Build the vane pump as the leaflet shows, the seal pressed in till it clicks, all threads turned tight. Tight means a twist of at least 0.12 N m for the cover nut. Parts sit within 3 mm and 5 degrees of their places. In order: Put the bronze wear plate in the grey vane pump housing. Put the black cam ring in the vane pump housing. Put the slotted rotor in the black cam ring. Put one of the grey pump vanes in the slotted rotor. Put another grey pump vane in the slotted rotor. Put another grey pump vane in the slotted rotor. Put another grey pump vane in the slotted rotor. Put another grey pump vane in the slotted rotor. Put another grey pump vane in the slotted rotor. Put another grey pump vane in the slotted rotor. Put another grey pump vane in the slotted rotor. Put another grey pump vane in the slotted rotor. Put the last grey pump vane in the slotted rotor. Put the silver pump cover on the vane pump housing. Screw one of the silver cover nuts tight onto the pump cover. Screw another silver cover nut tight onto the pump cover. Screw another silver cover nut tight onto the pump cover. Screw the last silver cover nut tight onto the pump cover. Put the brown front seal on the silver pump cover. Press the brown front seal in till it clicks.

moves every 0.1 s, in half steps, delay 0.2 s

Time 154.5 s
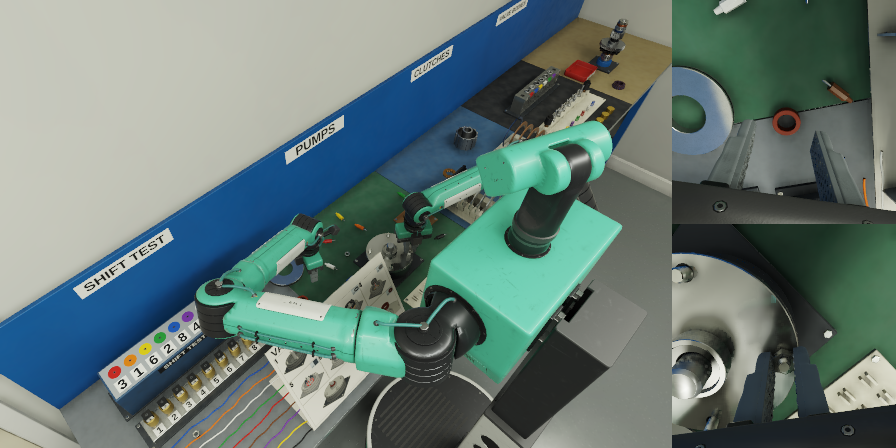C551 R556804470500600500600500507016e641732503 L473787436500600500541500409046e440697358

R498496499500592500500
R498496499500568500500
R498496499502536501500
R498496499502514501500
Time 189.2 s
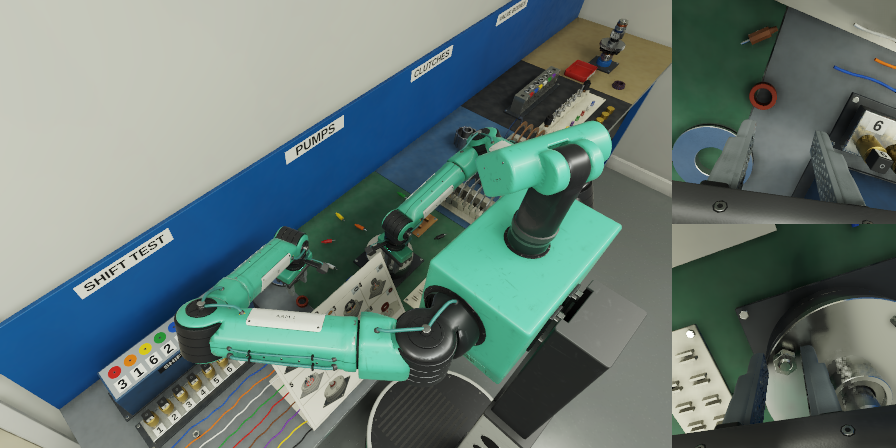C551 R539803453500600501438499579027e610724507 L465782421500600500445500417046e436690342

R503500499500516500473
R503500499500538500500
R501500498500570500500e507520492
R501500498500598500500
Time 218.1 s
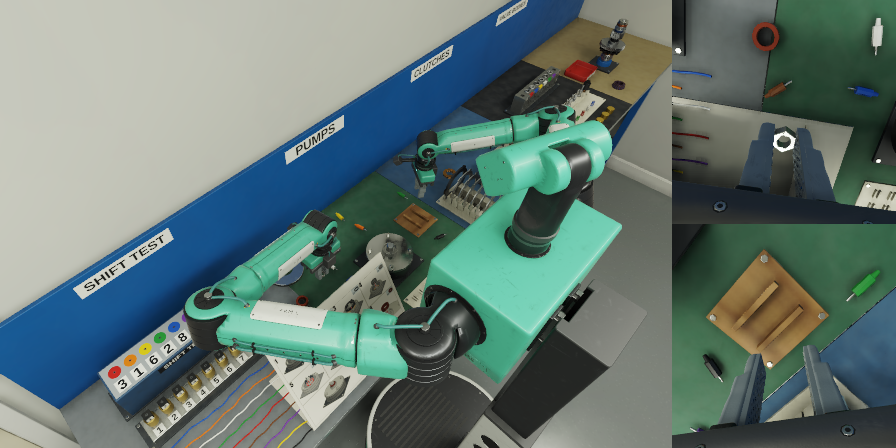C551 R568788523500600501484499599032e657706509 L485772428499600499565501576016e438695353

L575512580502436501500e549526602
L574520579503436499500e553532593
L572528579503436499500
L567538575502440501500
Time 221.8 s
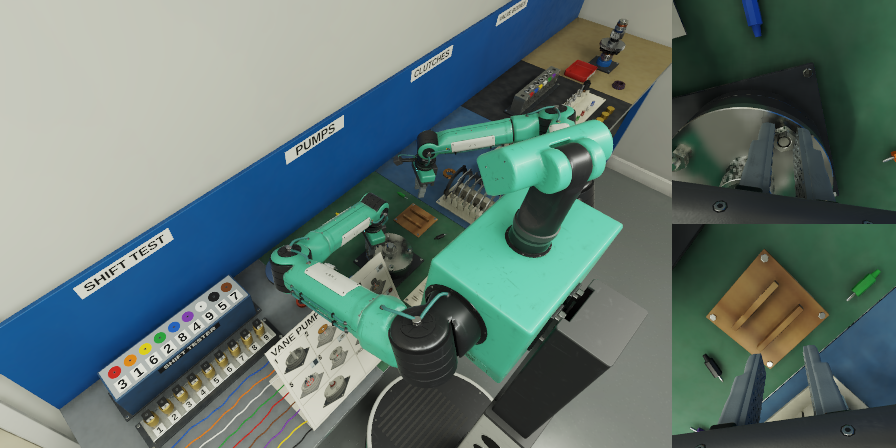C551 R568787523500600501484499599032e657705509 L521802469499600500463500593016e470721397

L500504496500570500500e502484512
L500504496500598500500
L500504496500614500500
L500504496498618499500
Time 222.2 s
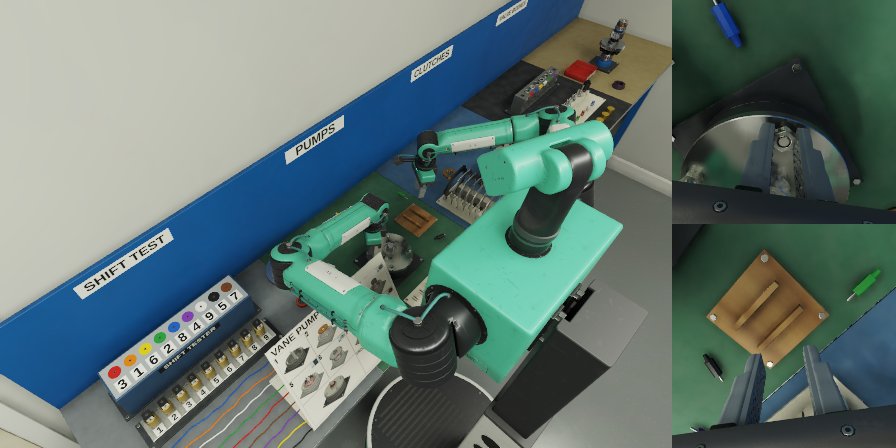C551 R568788523500600501484499599032e657706509 L521802469499600500498500600016e470719398

L500504496498618499500
L500504496500616500500
L500504496500618500500
L500504496499618502500
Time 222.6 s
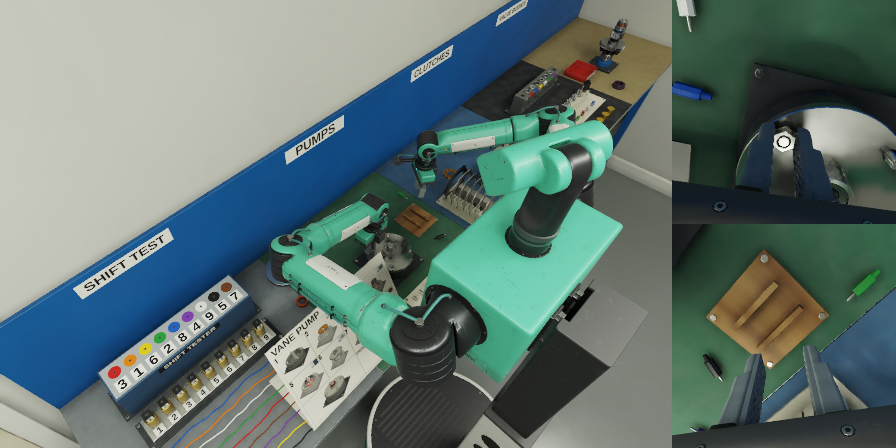C551 R568788523500600501484499599032e657706509 L521802469500600500573500569016e469715400

L500504496499618502500
L500504496498618499500
L498504495498618499500
L498504495499616502500
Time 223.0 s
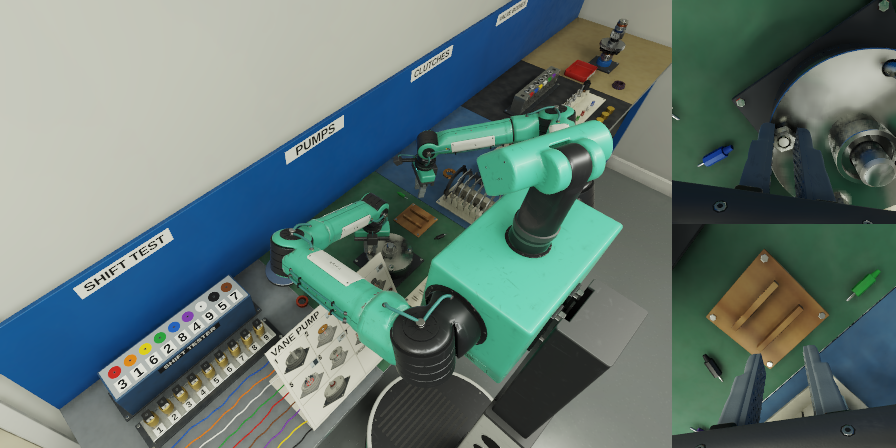C551 R568788523500600501484499599032e657706509 L521802469499600500600501492016e470711401

L498504495499616502500
L498504495498618499500
L498502495498618499500e505484509
L498502495499618502500
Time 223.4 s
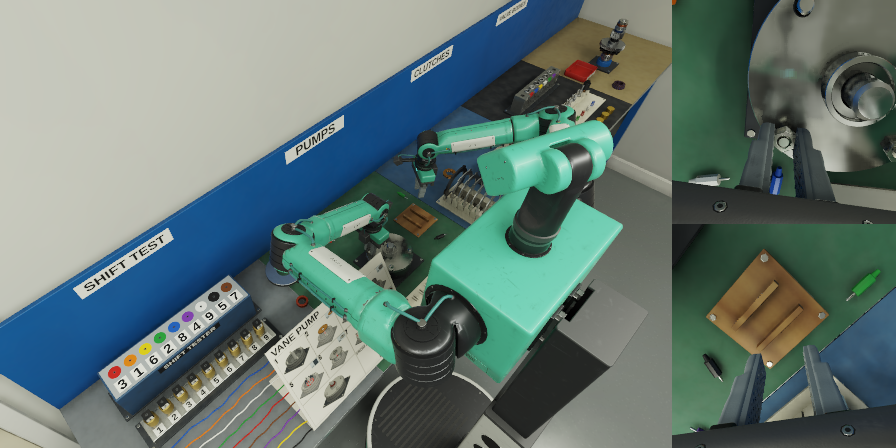C551 R568788523500600501484499599032e657706509 L521802469499600500561501421016e470709403

L498502495499618502500
L498502495497618501500
L498502495497618501500
L498502495500616500500
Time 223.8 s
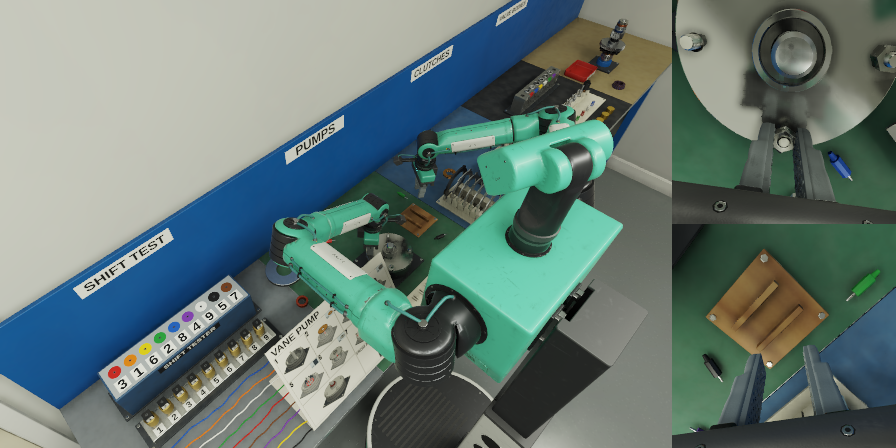C551 R568788523500600501484499599032e657705509 L521802469499600500482500402016e471705404

L498502495500616500500
L498502495497618501500
L498502495497618501500
L499502497499610502500
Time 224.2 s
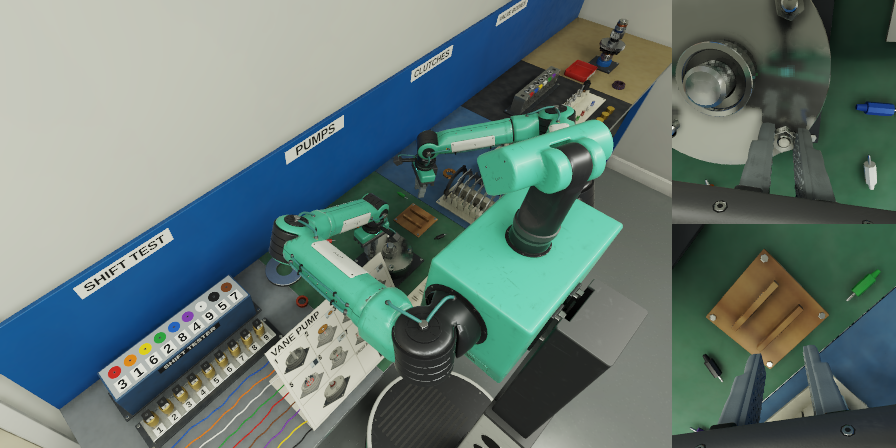C551 R568788523500600501484499599032e657705509 L521802469500600500415500447016e471704405

L499502497500572500500
hold
hold
hold
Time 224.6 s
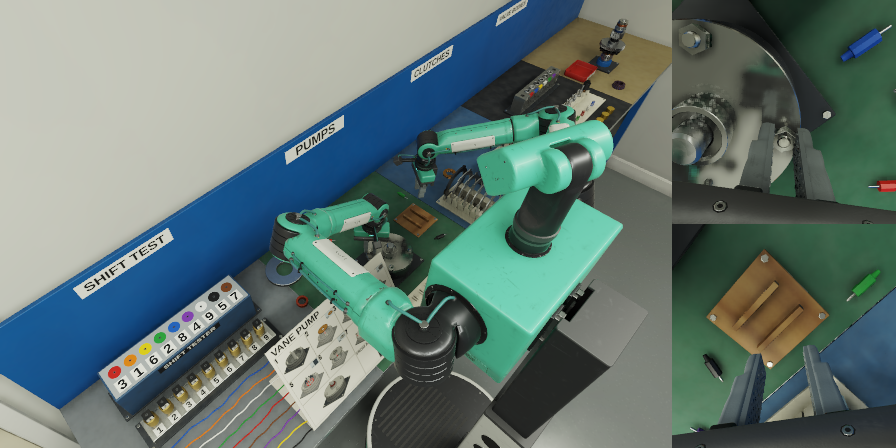C551 R568787523500600501484499599032e657705509 L521802469500600500400500507016e471702406

L500500496500484500511
L500500496500464500500
L499498497500430500500
L499496497500402500500e502504501
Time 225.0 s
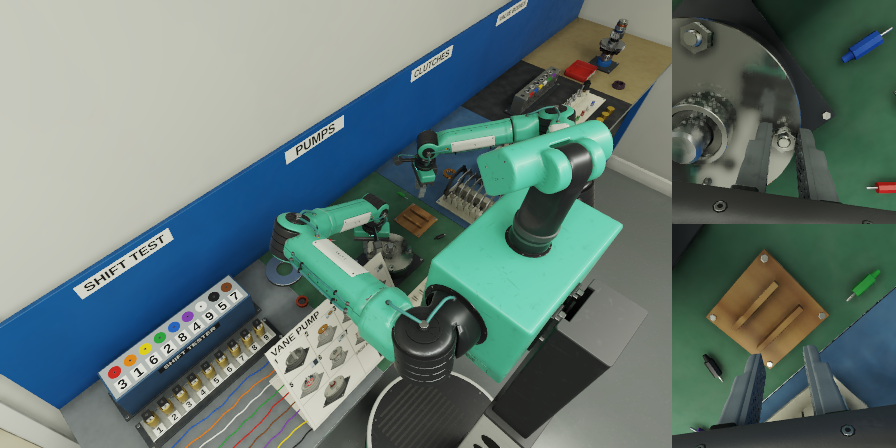C551 R568788523500600501484499599032e657705509 L521803469499600500400499500027e471702405

L499498497502388501500
L501498496502384501500
L501498496500384500500
L499498497500384500500
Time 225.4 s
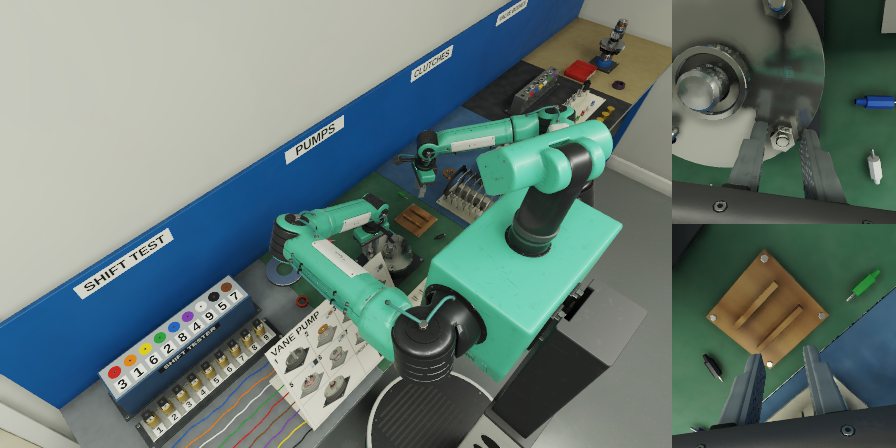C551 R568787523500600501484499599032e657705509 L521803469499600500423499436027e471703405

L499498497502384501500
L501498498502384501500
L501498496500384500500e501510498
L500498496500384500500
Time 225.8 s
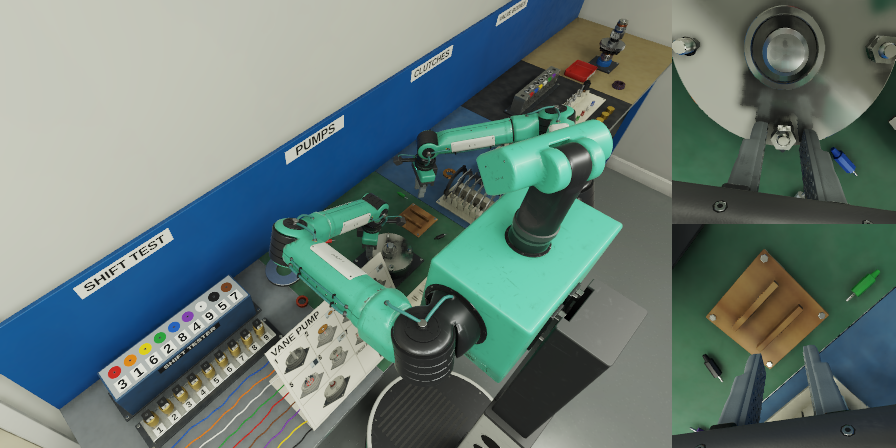C551 R568788523500600501484499599032e657705509 L521802469499600500496500400027e471705404

L499498497502384501500
L499498497502384501500
L499498497502384501500
L501498496500384500500
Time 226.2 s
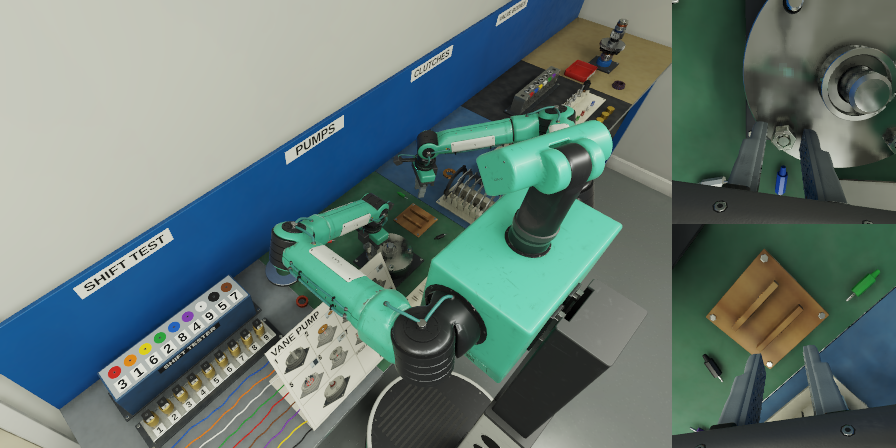C551 R568788523500600501484499599032e657706509 L521802469499600500572500430027e470708403

L501498496500384500500
L499498497502384501500e503510499
L501498498502384501500
L501498498502384501500
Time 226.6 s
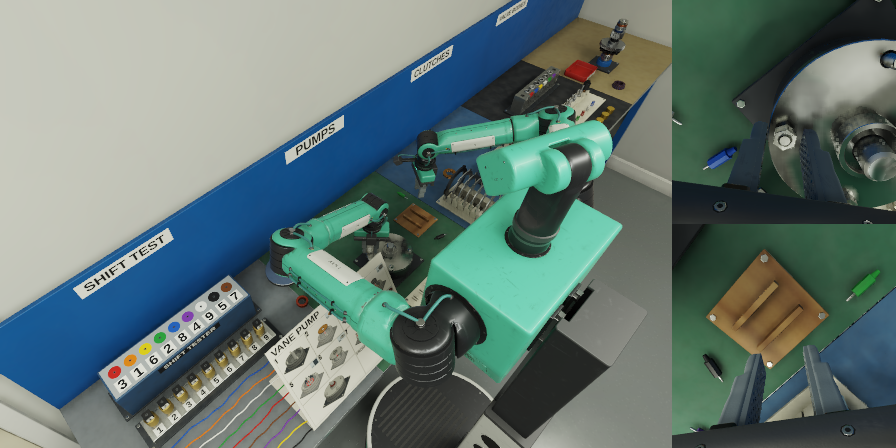C551 R568787523500600501484499599032e657706509 L521802469499600499600501507027e470711401

L500500496500384500500
L499498497500384500500
L499498497500382500500
L501498498502384501500
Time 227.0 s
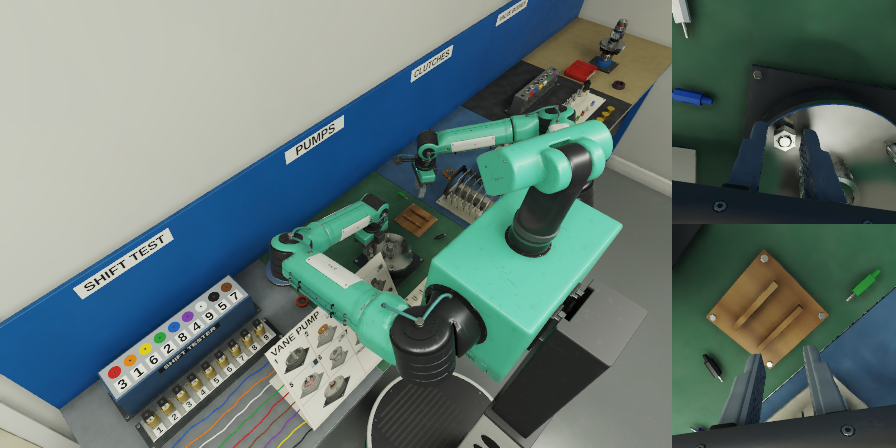C551 R568788523500600501484499599032e657705509 L521802469500600500562501579027e469714400

L501500496502384501500
L501498498500392500500e504518495
L499498497500430500500
hold
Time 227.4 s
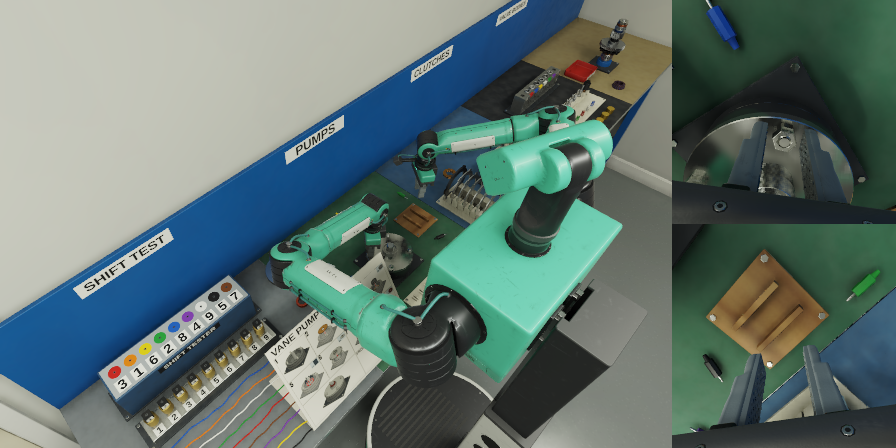C551 R568788523500600501484499599032e657705509 L521803469499600500483500599027e469719398

L501498496500496500500
hold
L501498498500504500473
L499500497500516500500
L499500497500536500500
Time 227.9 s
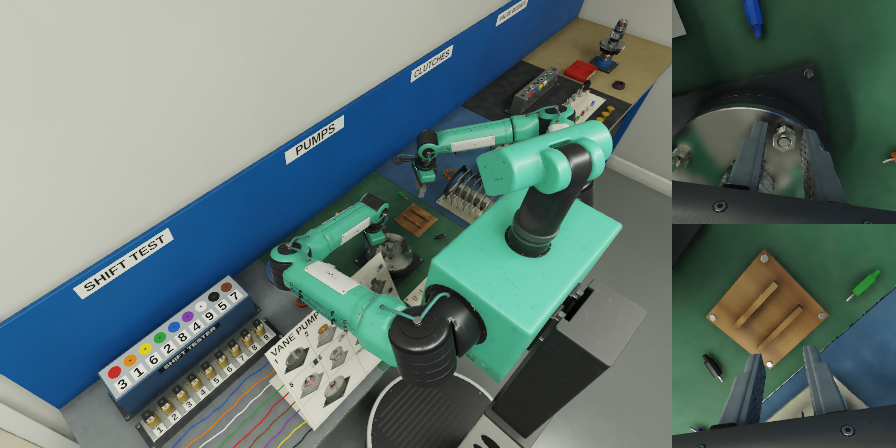C551 R568788523500600501484499599032e657706509 L521802469499600499463500593027e470720397

L499500497500570500500
L500500496500598500500
L500500496500612500500
L500500496500616500500
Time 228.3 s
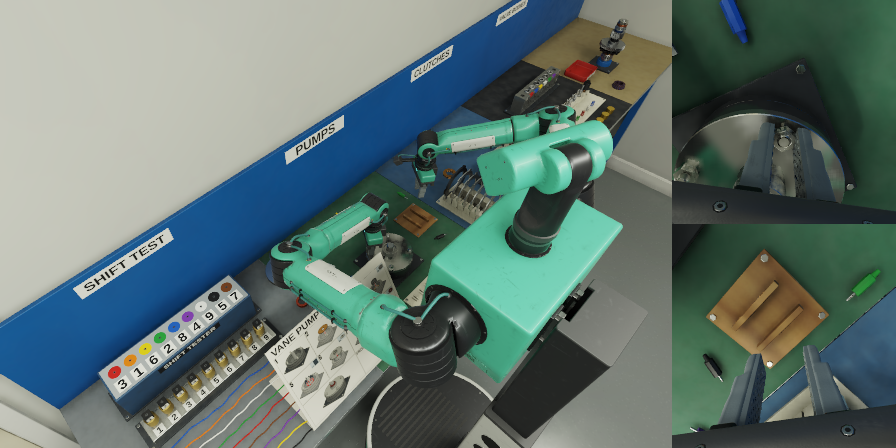C551 R568787523500600501484499599032e657706509 L521803469499600499489501599016e470719398

L500500496500616500500
L500500496500616500500
L500500496500616500500
L500500496498616499500
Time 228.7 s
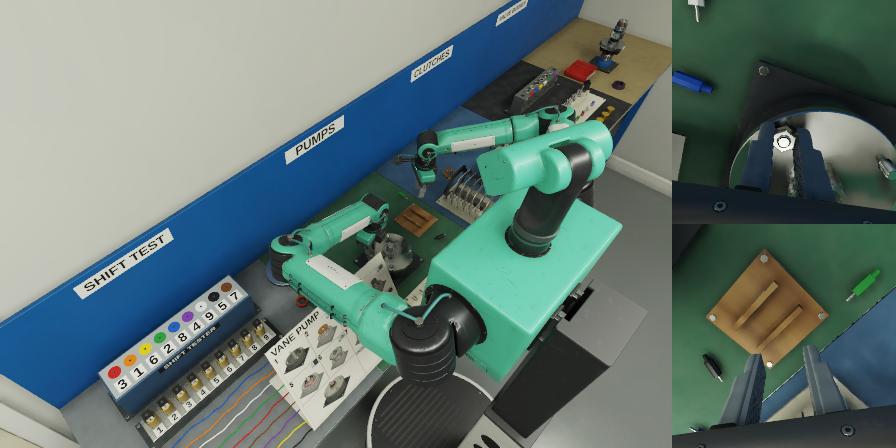C551 R568788523500600501484499599032e657706509 L521803469499600500565500576016e469715400

L500500496497616501500e507480514
L500500496499616502500
L500500496500618500500
L500500496500616500500
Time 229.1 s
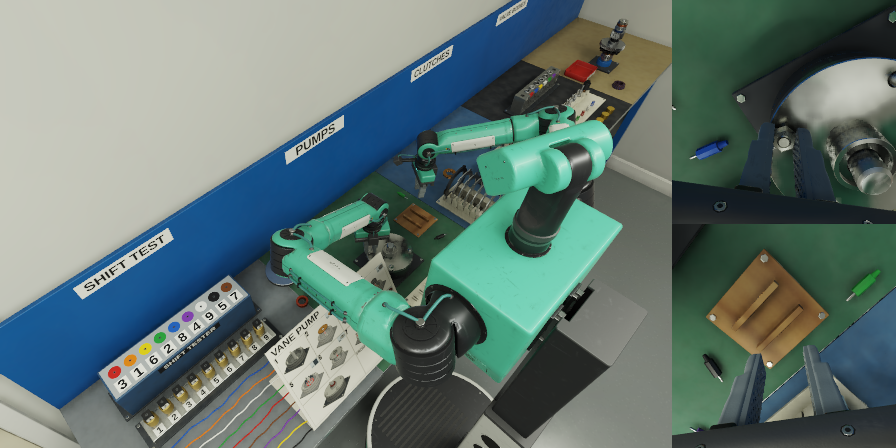C551 R568788523500600501484499599032e657706509 L521803469499600500600501502016e470711402

L498500495500616500500
L498500495498616499500
L498500495497616501500
L498500495497616501500
